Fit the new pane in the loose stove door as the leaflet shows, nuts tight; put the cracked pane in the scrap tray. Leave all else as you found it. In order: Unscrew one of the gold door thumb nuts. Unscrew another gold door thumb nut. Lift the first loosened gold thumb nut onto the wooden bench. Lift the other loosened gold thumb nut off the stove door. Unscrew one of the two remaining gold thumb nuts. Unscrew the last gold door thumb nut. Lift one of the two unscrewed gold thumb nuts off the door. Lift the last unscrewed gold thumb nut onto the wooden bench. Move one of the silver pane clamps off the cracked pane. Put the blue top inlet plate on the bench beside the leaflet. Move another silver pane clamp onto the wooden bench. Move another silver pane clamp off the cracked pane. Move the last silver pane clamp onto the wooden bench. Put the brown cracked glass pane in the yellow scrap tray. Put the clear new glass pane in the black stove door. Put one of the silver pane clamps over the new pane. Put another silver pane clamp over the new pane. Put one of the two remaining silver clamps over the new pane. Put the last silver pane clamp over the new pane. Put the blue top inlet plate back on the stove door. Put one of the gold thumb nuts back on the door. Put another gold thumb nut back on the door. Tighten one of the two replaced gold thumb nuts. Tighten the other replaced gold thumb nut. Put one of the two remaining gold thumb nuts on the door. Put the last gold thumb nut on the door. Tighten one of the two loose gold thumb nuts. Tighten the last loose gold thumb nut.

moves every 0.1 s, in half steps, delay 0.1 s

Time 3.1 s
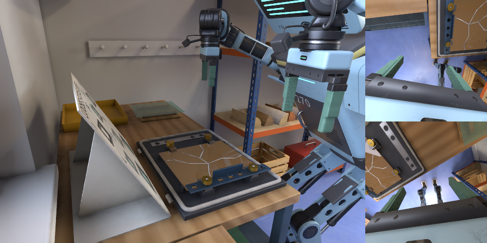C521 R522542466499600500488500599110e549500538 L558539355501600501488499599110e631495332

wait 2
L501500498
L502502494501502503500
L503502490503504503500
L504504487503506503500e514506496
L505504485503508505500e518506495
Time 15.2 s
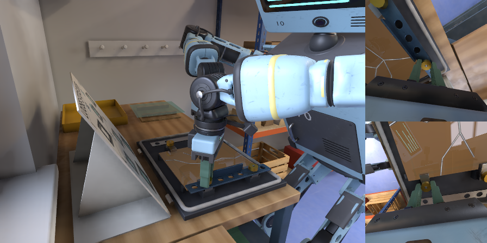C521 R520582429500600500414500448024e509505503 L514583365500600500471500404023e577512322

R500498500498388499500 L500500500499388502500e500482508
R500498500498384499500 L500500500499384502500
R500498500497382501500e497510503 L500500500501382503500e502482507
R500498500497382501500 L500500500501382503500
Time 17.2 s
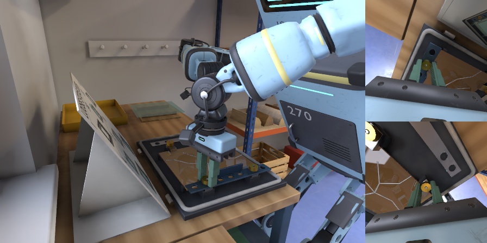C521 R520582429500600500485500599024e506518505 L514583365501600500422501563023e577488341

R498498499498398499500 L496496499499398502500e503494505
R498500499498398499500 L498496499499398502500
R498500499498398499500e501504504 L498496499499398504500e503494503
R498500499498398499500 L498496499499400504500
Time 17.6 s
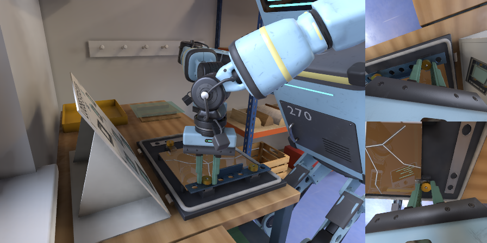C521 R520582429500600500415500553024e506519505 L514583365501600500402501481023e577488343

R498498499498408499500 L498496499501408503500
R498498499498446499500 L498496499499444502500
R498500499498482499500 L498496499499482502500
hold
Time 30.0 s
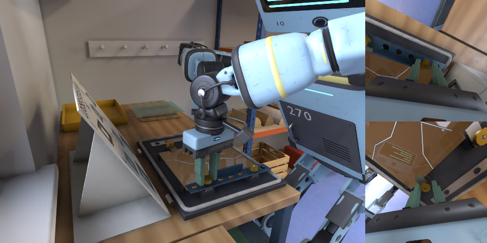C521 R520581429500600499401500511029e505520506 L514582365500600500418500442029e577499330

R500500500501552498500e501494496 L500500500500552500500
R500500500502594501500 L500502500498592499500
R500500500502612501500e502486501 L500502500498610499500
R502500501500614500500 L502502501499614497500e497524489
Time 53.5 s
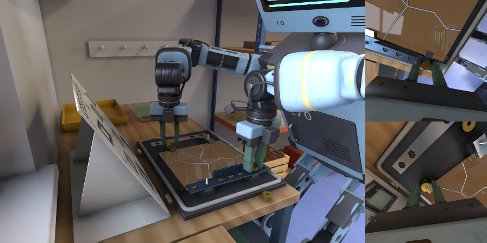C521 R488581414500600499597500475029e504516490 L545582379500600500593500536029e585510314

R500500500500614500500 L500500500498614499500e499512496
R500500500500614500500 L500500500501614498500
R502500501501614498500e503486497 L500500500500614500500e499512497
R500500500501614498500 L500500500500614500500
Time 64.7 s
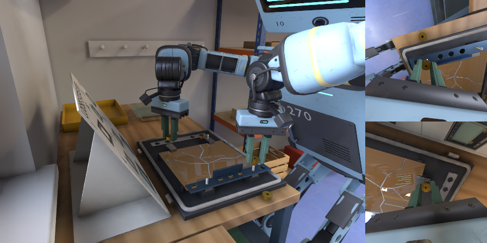C521 R488575416499600499432501573022e504520492 L548575378500600500405500531022e590496318

R489492522501582498500 L537496474498606499500
R488498526503584499500e504490520 L542500473499608497500
R486504525502586501500e504492520 L541504475501608498500e534524464
R487508521500588500500e503498518 L536510478501608498500e528524469
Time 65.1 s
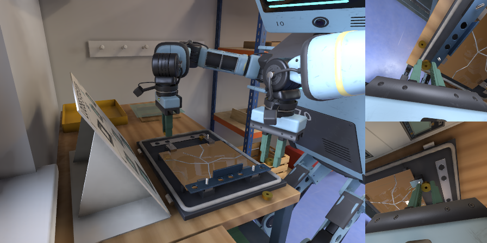C521 R485575420500600500481500598022e504518496 L556575373500600500448500585022e596503309

R491516516500588500500e502500515 L529518482498608499500e518528476
R494522513501586498500e501504511 L521528486498608499500e509528484
R498526508500586500500e500506506 L514534490499608497500e505528485
R499530504500586500500e499508504 L510542495499608497500e497534489
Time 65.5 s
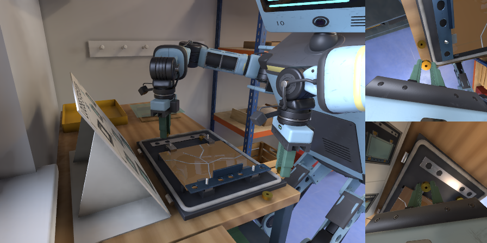C521 R484579423500600499545501589022e504519498 L561581370500600500526500597022e599509304

R499534502500584500500e498510499 L505548497500608500500e494536492
R497534501500578500500e501510498 L500548500500604500500e488534498
R500532500500562500500 L500544500500582500500e490530499
R500528500500542500500 L500538500500556500500e492522500
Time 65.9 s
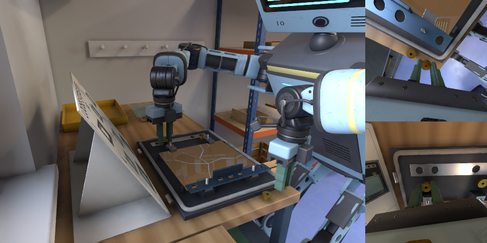C521 R483587423500600499586501552022e504521498 L561591369501600500584500555022e597516303

R500514500500522500500 L500522500500528500500
R500504500
hold
L500504500500500500500
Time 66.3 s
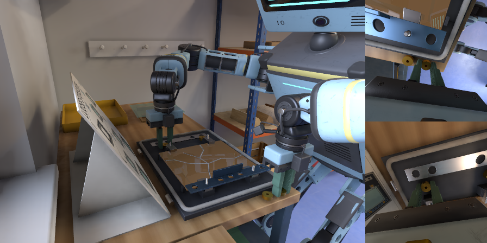C521 R483588423499600499590501543022e504522498 L561593369500600500590500544022e597517303

hold
R500502500501500498510 L500504500500500500510
R500502500501500498508 L500504500500500500508
R500502500500500500500
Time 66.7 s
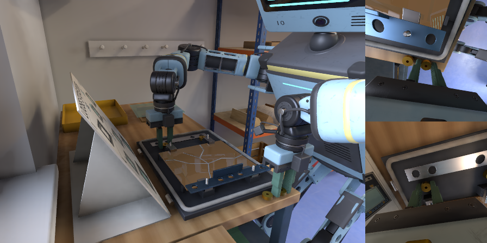C521 R483588423500600499590500543022e504522498 L561594369500600500590500543031e597518303

hold
hold
hold
R500496500 L500494500500496500500
R500482500 L500472500500484500500
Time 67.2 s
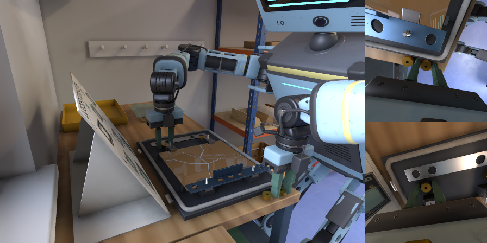C521 R483589423500600499590501543030e504522498 L561594369500600500590500543030e597517303

R500464500 L500444500500466500497
R501458496 L493420502500436500500
R505458491 L480414504500410500497e506444514
R510462482 L445440510500398500500e481452528
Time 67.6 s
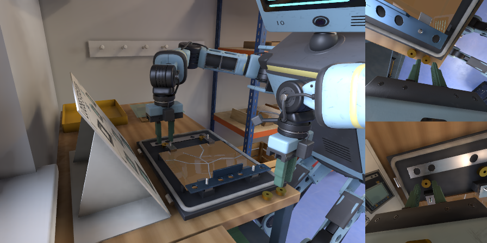C521 R484581423500600499590501543030e504519498 L560580369500600500569500572024e599509304

R512464474 L412470515500394500500e453472542
R514476469 L392488517500394500500e440482551
R516488467 L390494516501396503496e441486555
R519496464 L405494515501410503500
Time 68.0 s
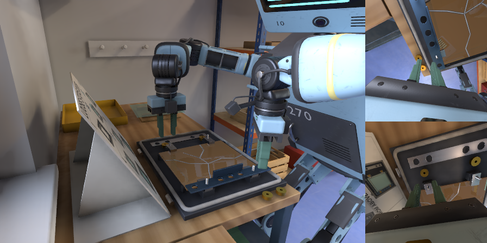C521 R487575417500600499590501543030e504516492 L541574373501600500497500600020e587504315

R519500464 L427496511499432502500
R513502477 L460498507499462502500
L487500502
hold
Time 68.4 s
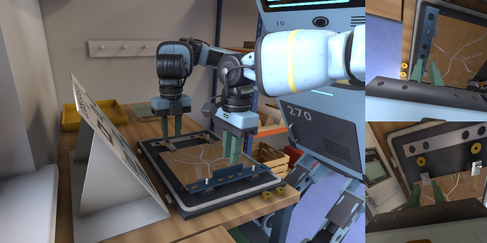C521 R490575411500600499590500543030e504516488 L528573375501600500456501590020e582503321

R500500500
hold
hold
hold
R501522498502500501500 L500524500
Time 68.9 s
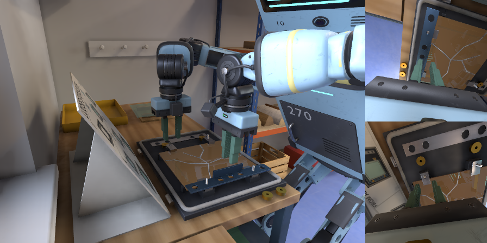C521 R490575411500600499590501543030e504516488 L528573375500600500457500590020e582504321

R501542498 L497546501500502500500
R499544497503500499500 L497548501
R498532499 L498534499500502500500e493512502
R502518501 L500518500
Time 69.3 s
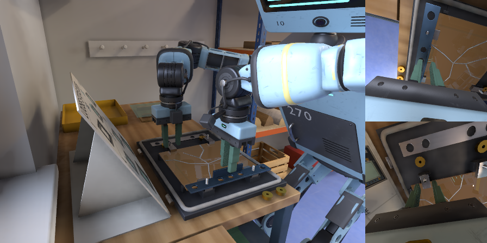C521 R490582411500600501590500543030e503520486 L528581375500600500458500591020e580508321

hold
hold
R498500499500500500470 L500500500500500500480
hold
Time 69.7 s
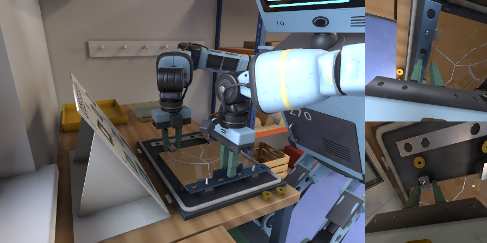C521 R490584411500600501590500543030e503520486 L528583375500600500458500591020e580508321

hold
hold
hold
hold
R500484500 L500472500
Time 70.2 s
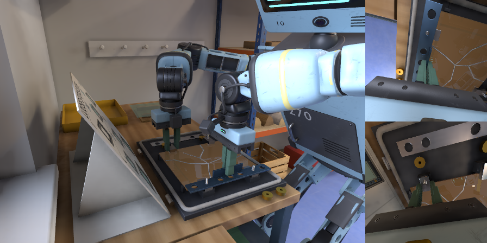C521 R490584411500600501590500543021e503520486 L528583375500600500458500591003e580508321

R499468502 L500448494
R501462509e505476512 L491450455
R505468516 L482472417
R508472528 L467488398e528506469
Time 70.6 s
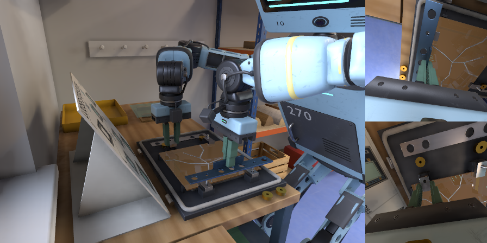C521 R490577412500600500590500543021e504516488 L526574366500600500458500591003e585506317

R512478537 L449494400e512514483
R514492548500502500500 L422496419e480520511
R518510552 L402500438e453524538
R512528541 L397512453e442528553
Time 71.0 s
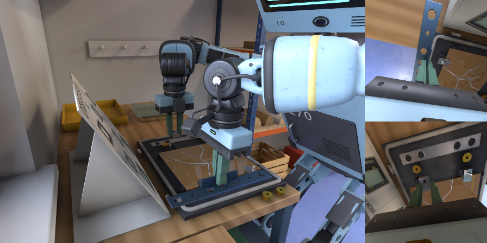C521 R493575420500600500591500542021e505515498 L513574349500600501458500591003e581510318

R507540525 L411528464
R505544512 L442558478
R504542508 L472582489
R503534503 L490576497
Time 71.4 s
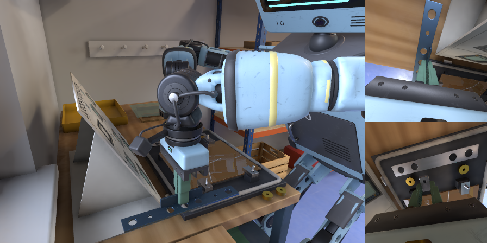C521 R494584426500600501591500542021e505519502 L497586342501600500458500591003e572520326

R502526501 L497552501
L499524502
R500504500 L501508503
R500500500
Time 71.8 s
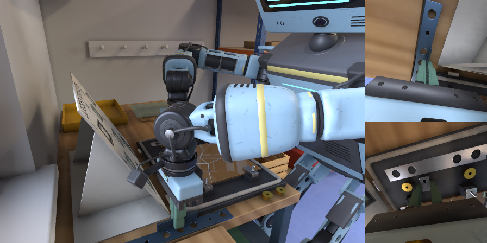C521 R494588426500600501591500542021e505521501 L497593342500600500458500591003e572524326

hold
R500500500500500500510 L500500500500500500517
hold
hold
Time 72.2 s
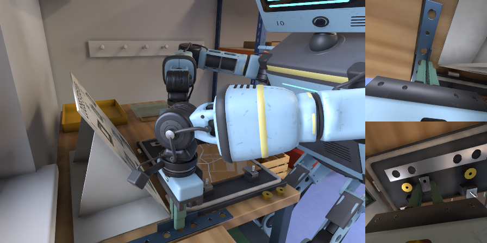C521 R494588426500600501591500542031e505521501 L497593342500600500458500591019e572524326

hold
R500496500 L500496500500502500500
R500476500 L500472500500516500500e502482501
R502454501 L499446502500534500503e504466501
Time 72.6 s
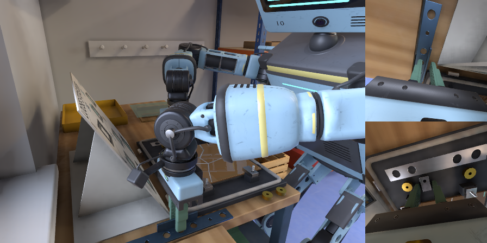C521 R494586426500600501591500542031e505520502 L497591342500600500462500593020e572523326

R515446500e506470506 L505426506498564499500
R529450501 L510424516499590497503
R546460500 L523446541500602500500
R565476499 L539482564500604500503
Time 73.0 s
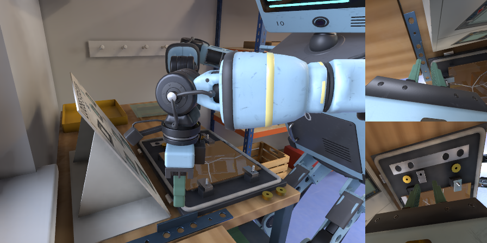C521 R500576426500600500591500542031e506514503 L499576347500600500522500598026e574516325

R578488499 L549500580499604497500e512488489
R582498500 L549504584499600497500e508488496
R575504502 L543504576501588498500
R561504500 L534504559500570500500
